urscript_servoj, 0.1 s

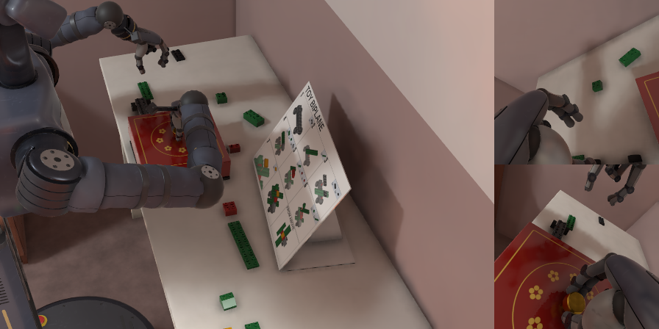R joints 65 -3 -87 79 73 -47 -3, 418 241 111, -9 12 -99, 13 99 10, 21, tips 15 28 124, 24 63 125, 6 64 126, -10 43 56, -22 42 51. L joints -25 59 34 130 48 -82 37, 402 449 201, 0 0 -100, -95 -32 0, 50, tips 15 -14 125, 24 -79 125, 6 -79 125, -10 -40 66, -21 -39 60. Torso joints 699. Camera 108 -1206 1304, 25 70 -67, 94 -33 1
servoj([1.1398, -0.0456, -1.5143, 1.3776, 1.2712, -0.8137, -0.0467]) # right
rq_move(200) # right
set_thumb([0.015, 0.028, 0.124]) # right
set_index([0.024, 0.063, 0.125]) # right
set_middle([0.006, 0.064, 0.126]) # right
set_ring([-0.010, 0.043, 0.056]) # right
set_little([-0.022, 0.042, 0.051]) # right
servoj([-0.4330, 1.0355, 0.5975, 2.2647, 0.8465, -1.4301, 0.6375]) # left
rq_move(122) # left
set_thumb([0.015, -0.014, 0.125]) # left
set_index([0.024, -0.079, 0.125]) # left
set_middle([0.006, -0.079, 0.125]) # left
set_ring([-0.010, -0.040, 0.066]) # left
set_little([-0.021, -0.039, 0.060]) # left
set_torso([0.699])

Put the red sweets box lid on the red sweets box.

servoj([1.1471, -0.0570, -1.5339, 1.3849, 1.2230, -0.8201, -0.0047]) # right
rq_move(240) # right
set_thumb([0.020, 0.059, 0.112]) # right
set_index([0.021, 0.049, 0.120]) # right
set_middle([0.005, 0.046, 0.117]) # right
set_ring([-0.010, 0.042, 0.056]) # right
servoj([-0.4339, 1.0347, 0.5988, 2.2667, 0.8460, -1.4310, 0.6378]) # left
rq_move(123) # left
set_little([-0.021, -0.039, 0.059]) # left
